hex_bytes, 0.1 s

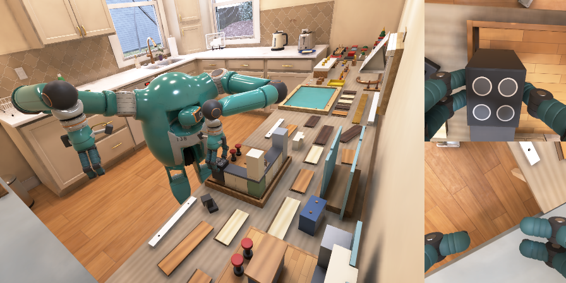R -391 361 521, 1 100 0, 43 0 -90, 43, tips 0 -31 130, 12 29 131, -12 29 131. L -41 528 713, 0 100 0, 58 0 81, 43, tips 0 30 145, 12 -31 146, -12 -30 147. Base. Camera 639, -7 51 86, 99 13 0

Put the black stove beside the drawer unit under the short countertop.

800800800800800800A928008008008008008008008008007FB7FE81E800800800C76800800800800800800800800800800800800
